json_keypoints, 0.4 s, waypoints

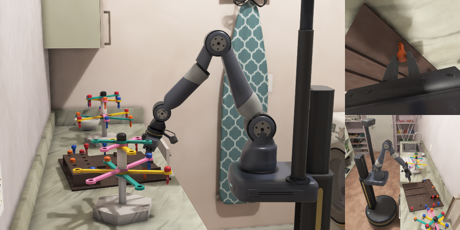R 510 -4 79, 30 -3 -95, 12 99 0, 21. Base. Camera 400 1821 633, 0 -98 -19, -100 0 0
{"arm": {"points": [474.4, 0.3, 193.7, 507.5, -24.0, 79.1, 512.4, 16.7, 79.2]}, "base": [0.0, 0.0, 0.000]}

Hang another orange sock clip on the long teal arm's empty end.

{"arm": {"points": [428.7, 36.3, 267.9, 463.2, 23.7, 153.2, 465.2, 43.6, 153.4]}, "base": [0.0, 0.1, 0.000]}
